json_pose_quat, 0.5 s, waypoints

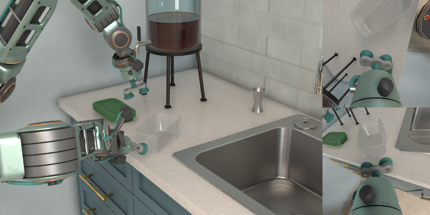R 427 319 41, 24 85 -47, 96 -27 0, 40. L 384 503 123, 20 18 -96, -87 -43 -26, 40. Camera 771 -836 639, -21 90 -37, 98 22 -2
{"right": {"position": [0.427, 0.319, 0.041], "rotation": [0.309, -0.685, -0.518, -0.409], "gripper": 0.040}, "left": {"position": [0.384, 0.503, 0.123], "rotation": [0.132, -0.843, 0.520, -0.037], "gripper": 0.040}}

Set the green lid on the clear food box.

{"right": {"position": [0.428, 0.319, 0.041], "rotation": [0.309, -0.685, -0.517, -0.410]}, "left": {"position": [0.317, 0.557, 0.110], "rotation": [0.123, -0.640, 0.758, 0.031]}}
